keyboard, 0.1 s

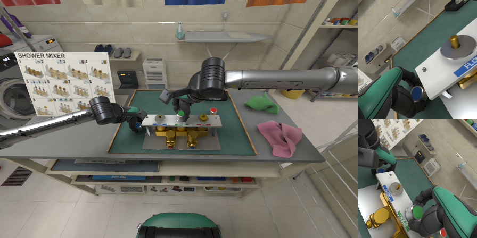R 11 322 322, 0 100 0, -44 0 90, 32, tips 15 22 125, 24 69 126, 6 68 125, -10 43 56, -22 42 51. L -189 425 347, 0 100 0, -8 0 -100, 29, tips 15 -23 124, 24 -66 125, 6 -68 125, -10 -40 58, -21 -40 53. Base. Head 1 39. Camera 451, 0 74 68, 100 0 0

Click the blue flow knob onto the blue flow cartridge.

R> z2 thumb 0 -1 0 index 0 1 0 middle 0 1 0 L> r2 x15
